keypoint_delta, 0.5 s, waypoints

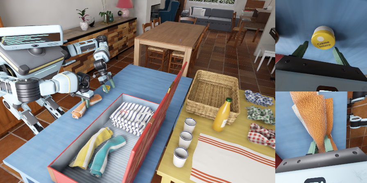R -318 721 930, -1 100 0, -91 -1 42, 20. L -184 717 1146, 37 91 -19, 44 0 90, 83. Base. Camera 740, 2 54 84, 100 -4 0

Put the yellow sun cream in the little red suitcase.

R500501501496499500504499497 L471504513499500502500502502 B500500500
